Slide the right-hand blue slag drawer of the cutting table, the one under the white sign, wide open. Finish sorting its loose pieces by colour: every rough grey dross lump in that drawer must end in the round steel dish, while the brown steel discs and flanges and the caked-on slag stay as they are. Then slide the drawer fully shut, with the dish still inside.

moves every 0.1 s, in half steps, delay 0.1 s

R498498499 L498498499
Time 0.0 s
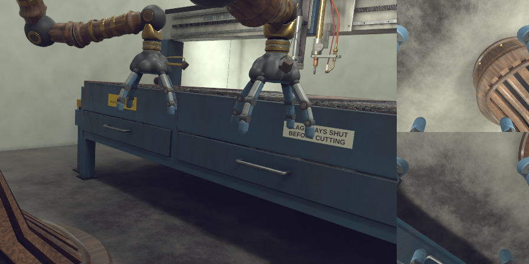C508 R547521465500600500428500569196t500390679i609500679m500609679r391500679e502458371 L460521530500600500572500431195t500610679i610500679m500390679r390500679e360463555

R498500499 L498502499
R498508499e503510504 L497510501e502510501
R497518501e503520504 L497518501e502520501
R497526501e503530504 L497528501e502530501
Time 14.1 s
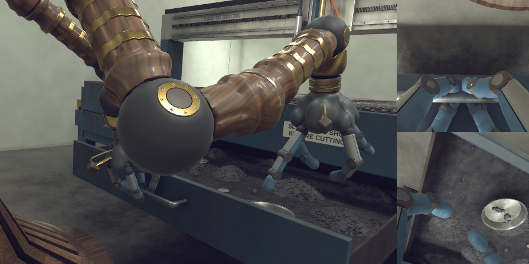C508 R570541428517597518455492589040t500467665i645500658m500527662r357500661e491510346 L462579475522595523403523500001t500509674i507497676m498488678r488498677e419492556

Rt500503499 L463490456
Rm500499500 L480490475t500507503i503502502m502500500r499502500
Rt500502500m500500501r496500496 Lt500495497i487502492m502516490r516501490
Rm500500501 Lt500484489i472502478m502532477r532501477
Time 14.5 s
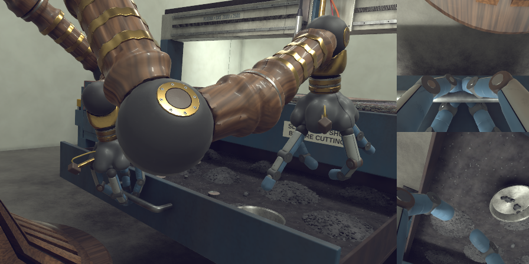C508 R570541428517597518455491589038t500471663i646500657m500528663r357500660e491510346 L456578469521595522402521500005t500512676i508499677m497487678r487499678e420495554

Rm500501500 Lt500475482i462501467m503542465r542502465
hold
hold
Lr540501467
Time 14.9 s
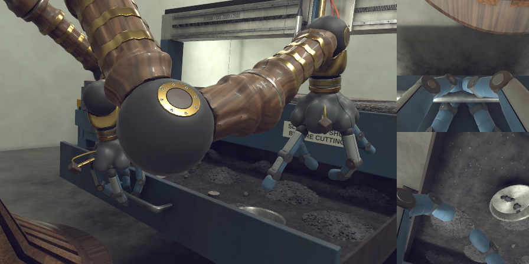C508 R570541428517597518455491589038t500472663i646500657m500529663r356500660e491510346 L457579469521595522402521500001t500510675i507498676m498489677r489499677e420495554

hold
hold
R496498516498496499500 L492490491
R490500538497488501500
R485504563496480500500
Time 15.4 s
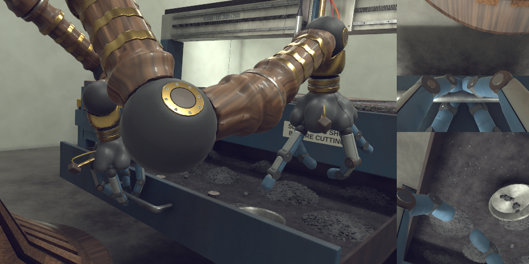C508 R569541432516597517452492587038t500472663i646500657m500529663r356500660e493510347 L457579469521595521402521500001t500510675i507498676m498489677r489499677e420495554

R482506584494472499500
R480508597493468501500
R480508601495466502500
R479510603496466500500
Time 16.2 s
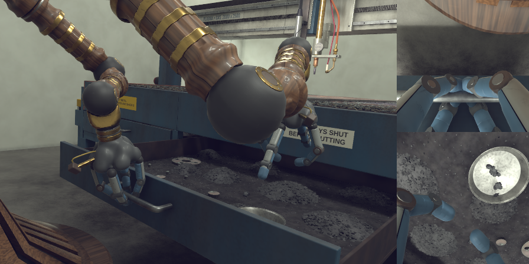C508 R561547475507599512416499554038t500472663i646500657m500529663r356500660e519502373 L457579469521595522402521500001t500510675i507498676m498489677r489499677e420495554

R480518601496466500500
R480520601496466500500
R480520601496466500500
R478520600496468500500e533474592
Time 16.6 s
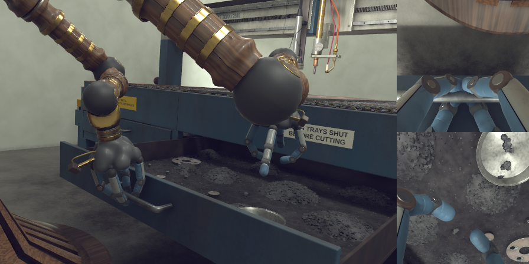C508 R557552498503600508405500530038t500472663i646500657m500529663r356500660e528497392 L457579469521595522402521500001t500510675i507498676m498489677r489499677e420495554

R478522600496468500500e528472596
R479524598496466500500
R479526598496466500500
R480526597496468500500
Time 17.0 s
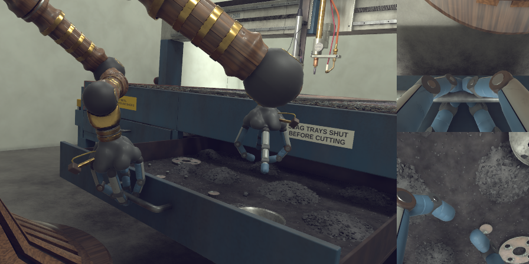C508 R553558520500600504400500505038t500472663i646500657m500529663r356500660e533491415 L457579469521595522402521500001t500510675i507498676m498489677r489499677e420495554

R482526593497468498500
R484522578497474498500
R488516558498482499500
R493508533501488498500
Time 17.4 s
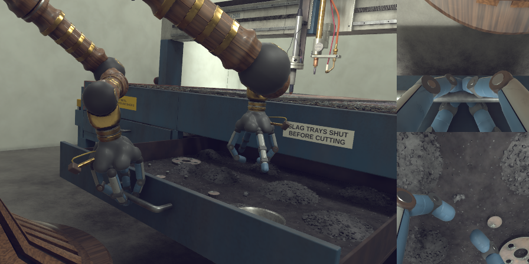C508 R549563537500600499401499485038t500472663i646500657m500529663r356500660e532487435 L457579469521595521402521500001t500510675i507498676m498489677r489499677e420495553

hold
R500498500
hold
R498498499
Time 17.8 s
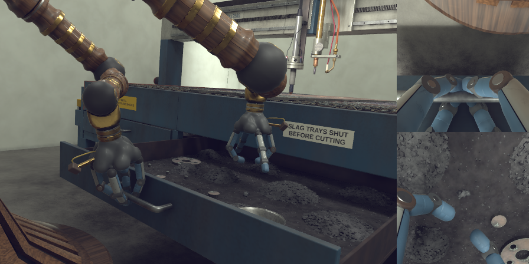C508 R549564539500600500402500482038t500472663i646500657m500529663r356500660e532487436 L457579469521595522402521500001t500510675i507498676m498489677r489499677e420495554

R497512498
R497534498
R496556500e486516513
R495572502500500500500e481520517
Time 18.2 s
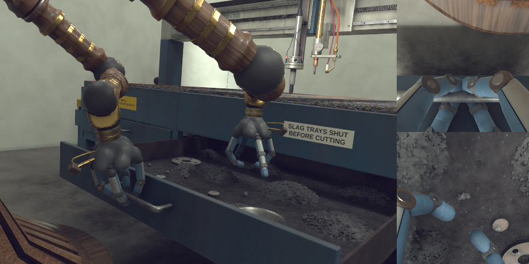C508 R549572539500600500402500482038t500472663i646500657m500529663r356500660e530489437 L457579469521595521402521500001t500510675i507498676m498489677r489499677e420495554

R496576500e477524517
R497572498
R498558499
R498544499
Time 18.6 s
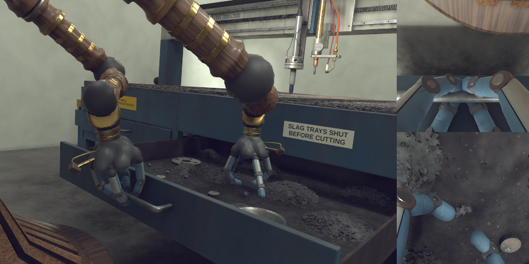C508 R548588539500600500402500482038t500472663i646500657m500529663r356500660e526494440 L457579469521595522402521500001t500510675i507498676m498489677r489499677e420494553

R498532499
R498522499
R498512499
R498504499
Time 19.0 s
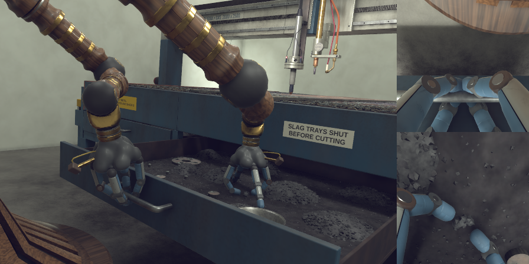C508 R549594539500600500402500482038t500472663i646500657m500529663r356500660e524496441 L457579469521595521402521500001t500510675i507498676m498489677r489499677e420494553

hold
Rt500503500m500497500r498500498
Rt500505500m500495500
hold
Rt500504500m500496500
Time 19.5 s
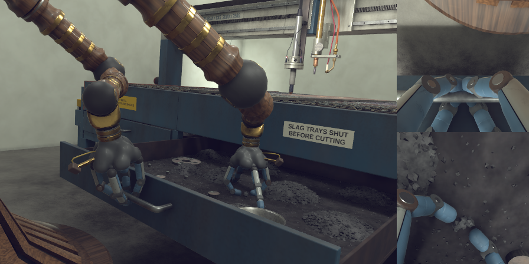C508 R549594539500600500402500482029t500476662i646500657m500525662r358500661e524496441 L457579469521595521402521500001t500510675i507498676m498489677r489499677e420494553

Rt500504500m500496500
Rt500504500m500496500
Rt500504501m500496501
Rt500501501m500499501
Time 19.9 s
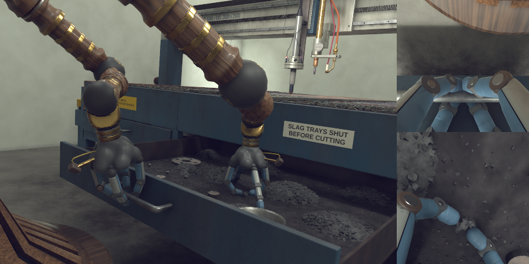C508 R548594539500600500402500482021t500480663i646500657m500521663r358500661e524496441 L457579469521595521402521500001t500510675i507498676m498489677r489499677e420494553

Rt500501499i498500501m500498498
Rt500502497i493500506m500496496r501500500
Ri492500506r504500503
Rt500503498i493500506m500495498r505500504
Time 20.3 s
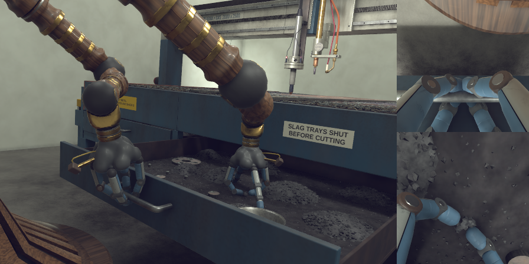C508 R549594539500600500402500483018t500482661i641500662m500519660r361500664e524496441 L457579469521595521402521500001t500510675i507498676m498489677r489499677e420494553

Ri492500506r504500503
Ri492500506m500497499r504500503
Rt500502499m500497498r505500504
R498498499i492500506r505500504
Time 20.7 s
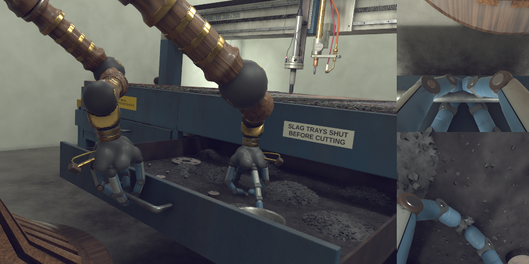C508 R548593539500600501402500482016t500482661i637500664m500518661r364500666e524496441 L457579469521595521402521500001t500510675i507498676m498489677r489499677e420494553

R498486499i492500505r506500504
R498470499i492500505
R498450499i492500505
R499434497i492500505r504500503
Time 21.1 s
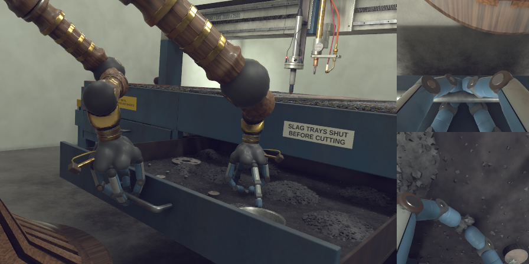C508 R548588539500600500402500482016t500482661i629500670m500518661r371500671e525495439 L457579469521595521402521500001t500510675i507498676m498489677r489499677e420495553

R500422491500504500500i492500505r505500503e524474486
R499420481500510500500i491500504r504500502e526474478
R499434458499520502500i494500503m500496498r500500499e519492458
R500454438499530502500i495500502r501500501
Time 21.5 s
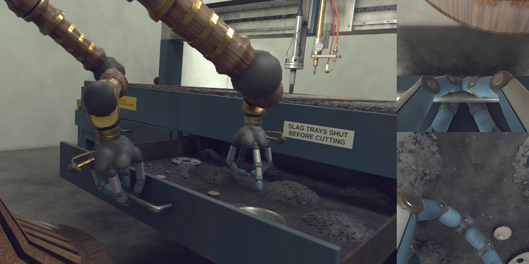C508 R548572534501600501400501491016t500482661i618500676m500517661r375500673e530491431 L457579469521595521402521500001t500510675i507498676m498489677r489499677e420495553

R499476428499536502500i497500501r505500502
R500488427499536502500t500503499r505500503
R499496424497536501500r500500499
R499498424497536501500r502500501
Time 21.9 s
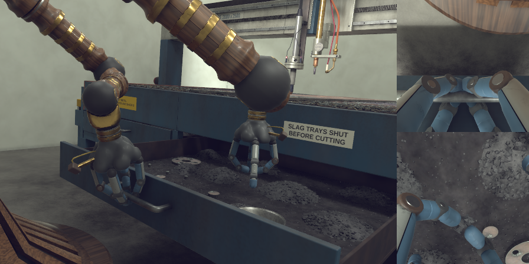C508 R549568518501600501402500518015t500482662i615500677m500517661r378500675e529497415 L457579469521595521402521500001t500510675i507498676m498489677r489499677e420495554

R499498424499536502500
R501498425499536502500
R501498425497536501500
R498498426498536499500e478522442
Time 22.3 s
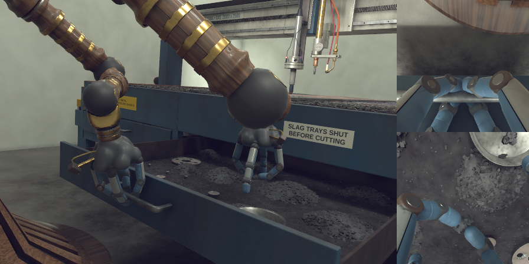C508 R549568501500600501410500545015t500483662i615500677m500517661r381500676e524504400 L457579469521595521402521500001t500510675i507498676m498489677r489499677e420495554

R501496425498536499500
R500496427499536502500
R500498427499536502500
R500498427497536501500
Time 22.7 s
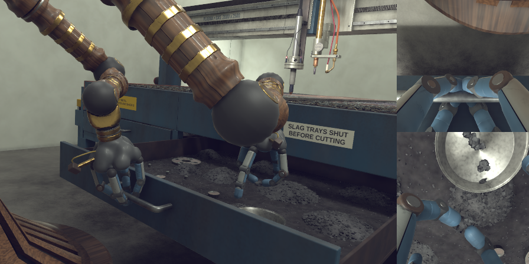C508 R549568485500600501426500568015t500483662i615500677m500517661r381500676e517510386 L457579469521595521402521500001t500510675i507498676m498489677r489499677e420495554

R500496427497536501500
R499496433500532500500
R500498447498526499500e475510467
R500498463497518501500e496494475
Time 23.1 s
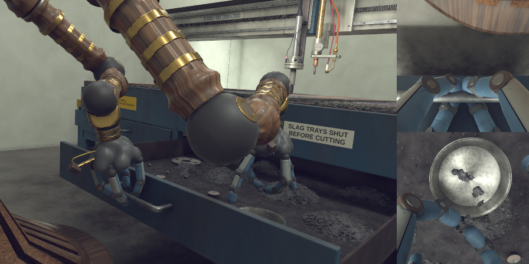C508 R550568470501600501445500584015t500483662i615500677m500517661r381500676e508514376 L457579469521595521402521500001t500510675i507498676m498489677r489499677e420495554

R499498481e507490488
R498498495e505494498
hold
hold
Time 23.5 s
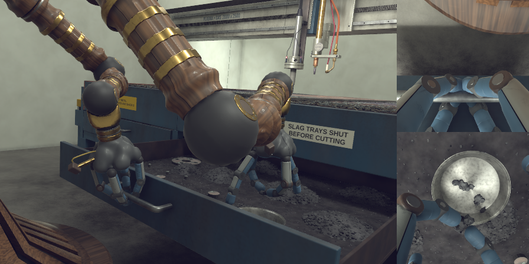C508 R550568468500600500448500585015t500483662i615500677m500517661r381500676e508513374 L457579469521595521402521500001t500510675i507498676m498489677r489499677e420494554

R497522501
R497546501
R497556498
R497554498
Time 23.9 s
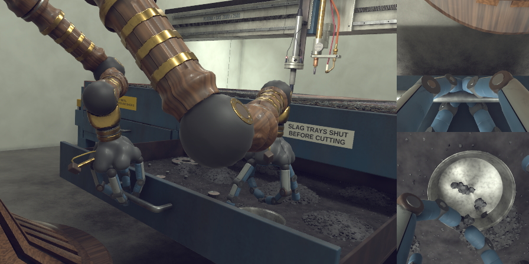C508 R549577468500600500448500585015t500483662i615500677m500517661r381500676e506515374 L457579469521595521402521500001t500510675i507498676m498489677r489499677e420494554

R497546501
R497540501
R498532499
R499526497
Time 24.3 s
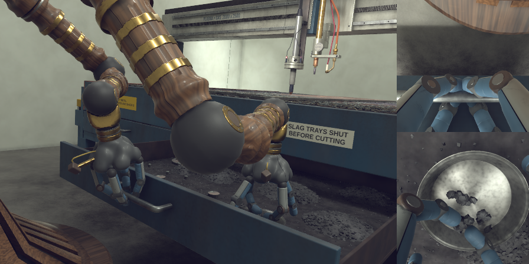C508 R549586468500600500448500585015t500483662i615500677m500517661r381500676e503518375 L457579469521595521402521500001t500510675i507498676m498489677r489499677e420494554

R498514499
hold
hold
Rr501500500
Rt500501499m500499499r501500500
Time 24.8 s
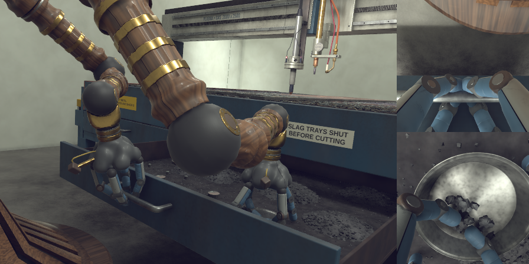C508 R549589468500600500448500585015t500483662i615500677m500517661r382500676e503518375 L457579469521595521402521500001t500510675i507498676m498489677r489499677e420494554

Rt500499500m500501500r499500500
Rt500498500m500502500r499500500
Rt500497500m500503500
Rt500497500m500504500
Rt500496500i502500499m500506501r499500499
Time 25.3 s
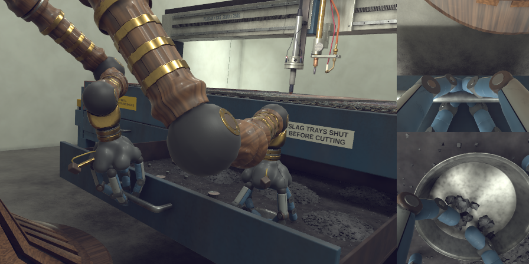C508 R549588468500600500448500585019t500480662i615500677m500518660r380500676e503518375 L457579469521595521402521500001t500510675i507498676m498489677r489499677e420494554

Rm500506501
Rm500507502
Rt500499500
R498496503m499506503
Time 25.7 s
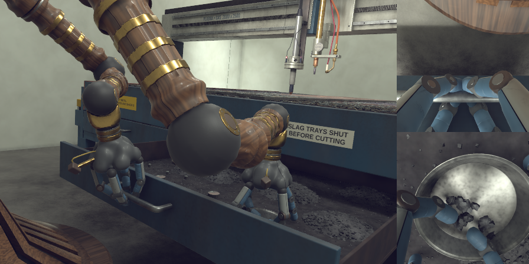C508 R549588468500600500448500585025t500477662i617500676m501521660r380500675e503518374 L457579469521595521402521500001t500510675i507498676m498489677r489499677e420494554

R496478503m499506503
R496454503m498506503
R500428500i504500498m499502501r496500498
R504410497t500496500i514500493m500502500r486500492
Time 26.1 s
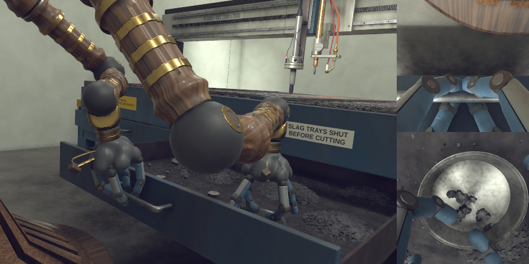C508 R549579468500600500448500585031t500476662i618500676m500527663r379500675e505516374 L457579469521595521402521500001t500510675i507498676m498489677r489499677e420495554

R511402492502502497500t500490501i517500491m500507500r484500490
R520404486505500496500t500488506i520500488m500512508r485500490e540454474
R533410477507500495500t500483515i516500489m500513513r489500491e549438459
R546416471509500492500i511500491m500511512r491500492e533448459
